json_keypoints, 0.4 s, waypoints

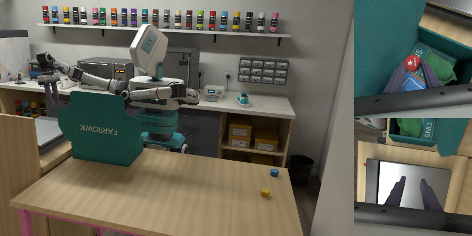R 416 -488 282, 0 14 -99, 100 2 0, 40. L 432 -184 139, 37 -46 -81, -77 -64 0, 40. Base. Camera 1747 619 747, -91 -25 -32, -28 96 4
{"right": {"points": [416.7, -505.2, 400.7, 386.1, -489.0, 282.0, 446.4, -487.5, 281.9]}, "left": {"points": [387.5, -129.5, 235.5, 409.1, -203.4, 138.7, 455.7, -165.0, 138.6]}, "base": [0.0, 0.0, 0.000]}

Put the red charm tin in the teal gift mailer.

{"right": {"points": [416.6, -505.4, 401.0, 386.0, -489.0, 282.2, 446.3, -487.5, 282.2]}, "left": {"points": [408.5, -212.7, 199.3, 430.8, -286.1, 102.7, 475.5, -251.0, 103.1]}, "base": [-0.1, 0.0, 0.000]}
